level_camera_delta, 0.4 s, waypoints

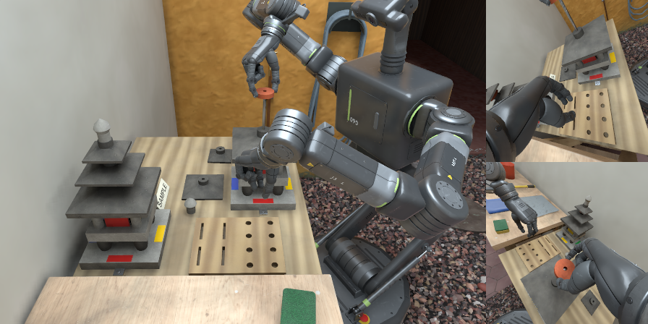R 58 375 886, 18 94 -30, -86 0 -51, 28, tips 16 17 124, 15 76 125, 6 45 62, -10 42 56, -22 42 51. L 42 503 632, 0 100 0, 46 0 -89, 20, tips 15 -29 125, 23 -64 125, 7 -64 125, -10 -40 66, -21 -39 59. Base. Camera 700, 0 56 83, 100 0 0

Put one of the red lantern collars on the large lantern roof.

R500550500501500500485t501515498i501486498m500500500r500499501l501499501 L500500501500500500501t500500499i500500500m500500501r500500500l500500499 B500501500
